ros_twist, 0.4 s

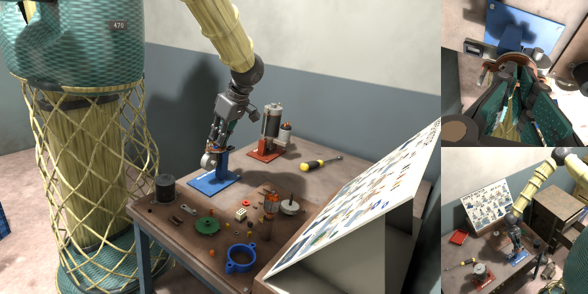R 509 122 151, -35 0 -94, 0 -100 0, 7. Base. Camera 1003 -466 490, -57 69 -43, 75 66 6

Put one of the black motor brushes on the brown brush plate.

twist: {linear: {x: 0.000, y: -0.001, z: -0.010}, angular: {x: 0.00, y: 0.00, z: 0.00}}
gripper: {position: 0.000}
cmd_vel: {linear: {x: 0.000, y: 0.000}, angular: {z: 0.000}}
